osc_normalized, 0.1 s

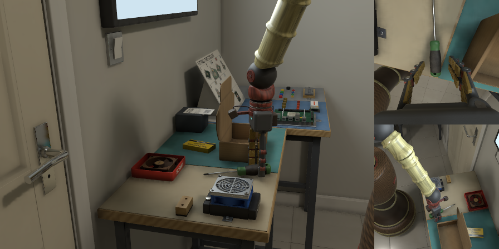R 538 -245 28, 1 0 -100, 59 -81 1, 70. Camera 104 754 506, 54 -78 -30, -83 -56 -3

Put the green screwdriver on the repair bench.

[-0.001, 0.000, 0.039, 0.000, 0.000, 0.000, -0.06]
